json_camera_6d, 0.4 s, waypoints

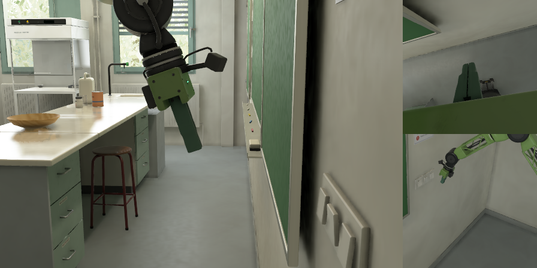R -7 32 699, 33 93 15, -7 18 -98, 0. Camera 1376, 0 -98 -18
{"arm": {"position": [-0.007, 0.032, 0.699], "rotation": [0.942, -0.312, -0.126, -0.072, 0.179, -0.981], "gripper": 0.000}}

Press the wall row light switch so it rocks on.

{"arm": {"position": [0.113, 0.103, 0.633], "rotation": [0.854, -0.494, -0.161, -0.081, 0.178, -0.981], "gripper": 0.000}}
